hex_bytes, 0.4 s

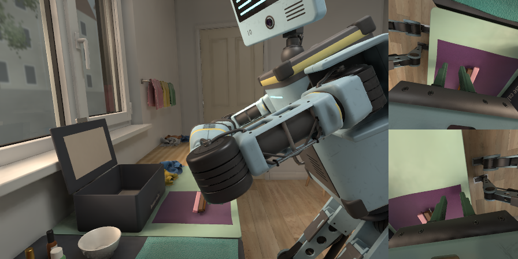R 102 358 888, 0 100 0, 99 0 -12, 32. L 51 332 714, 0 100 1, -99 0 13, 28. Base. Camera 389, -1 14 99, 100 5 0

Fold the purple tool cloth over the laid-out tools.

7F07E88857E48007FEBCD91A6E194E7ED813805B84800800800
